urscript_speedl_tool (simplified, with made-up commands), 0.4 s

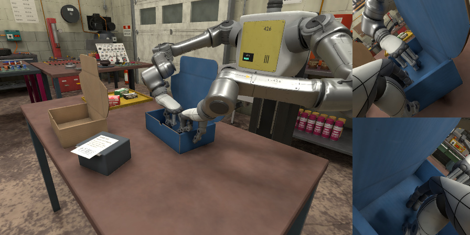R -5 366 779, 1 100 -1, 76 -2 -65, 32, tips 15 29 132, 25 75 135, 7 78 135, -11 44 70. L 60 337 633, -7 99 13, 57 15 -81, 13, tips 16 -35 133, 25 -64 134, 6 -64 133, -11 -46 58. Base. Camera 383, 0 38 93, 100 -1 0

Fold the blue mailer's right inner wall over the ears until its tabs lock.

right: speedl(in_tool([0.000, 0.000, 0.000, 0.00, 0.00, 0.00]), a=5)
right: rq_move(161)
right: set_thumb([0.000, 0.000, 0.000])
right: set_index([0.000, 0.000, 0.000])
right: set_middle([0.000, 0.000, 0.000])
right: set_ring([0.000, 0.000, 0.000])
left: speedl(in_tool([0.001, -0.003, -0.006, 0.00, 0.00, 0.00]), a=5)
left: rq_move(213)
left: set_thumb([-0.002, 0.013, 0.002])
left: set_index([0.000, -0.015, 0.003])
left: set_middle([0.000, -0.017, 0.002])
left: set_ring([0.000, 0.002, 0.005])
set_base([0.000, 0.000, 0.000])
